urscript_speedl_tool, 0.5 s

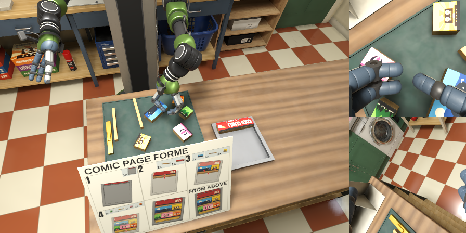R -421 537 504, -20 56 -81, -68 51 52, 126, tips 0 -75 146, 12 74 147, -12 74 147. L -3 695 484, -1 85 -52, -91 21 37, 11, tips 0 14 129, 12 -14 130, -12 -14 130. Base. Camera 794, 3 83 56, 100 -4 0

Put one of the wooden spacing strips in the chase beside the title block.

speedl(in_tool([0.000, 0.000, 0.000, 0.00, 0.00, 0.00]), a=5) # right
rq_move(0) # right
set_thumb([0.000, 0.000, 0.000]) # right
set_index([0.000, 0.000, 0.000]) # right
set_middle([0.000, 0.000, 0.000]) # right
speedl(in_tool([0.086, 0.242, 0.022, -0.14, -0.50, -0.83]), a=5) # left
rq_move(229) # left
set_thumb([0.000, 0.000, 0.000]) # left
set_index([0.000, 0.000, 0.000]) # left
set_middle([0.000, 0.000, 0.000]) # left
set_base([0.000, 0.000, 0.000])
